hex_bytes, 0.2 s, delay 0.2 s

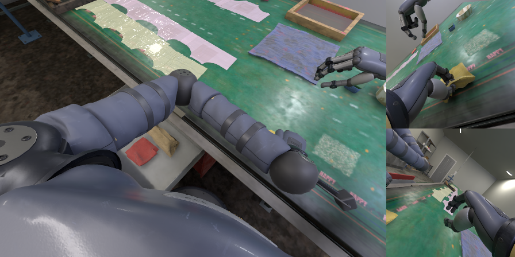R 378 337 339, -51 82 27, -72 -57 38, 21, tips 15 29 124, 23 65 125, 6 65 125, -10 40 66, -21 39 60. L 267 460 155, 8 99 11, -61 14 -78, 0, tips 17 -43 122, 23 -58 125, 6 -56 124, -10 -43 56, -22 -42 51. Base. Head 22 62. Camera 1349, 0 88 47, 100 0 0

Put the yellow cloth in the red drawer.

800800800800800800C8B800800800800800800800800800800800800800800800800800800800800800FFF800800800800800800800800800800800800800800800800800800800800
